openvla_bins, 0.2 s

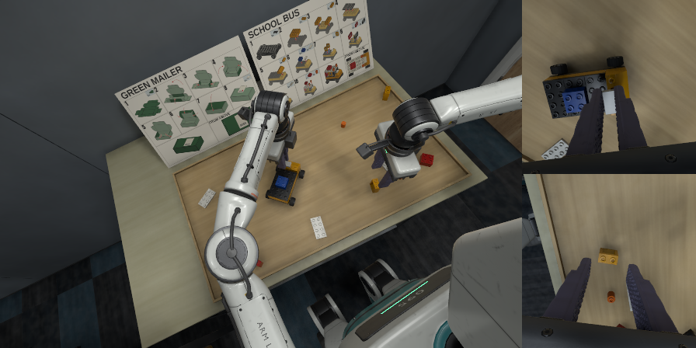R 325 1 710, 17 39 90, -14 -90 42, 46. L 65 -38 776, 17 40 90, 35 -88 32, 15. Base. Camera 811, -17 -39 -90

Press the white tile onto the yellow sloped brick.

128 128 128 128 128 128 92 127 129 128 128 128 128 0 128 128 124
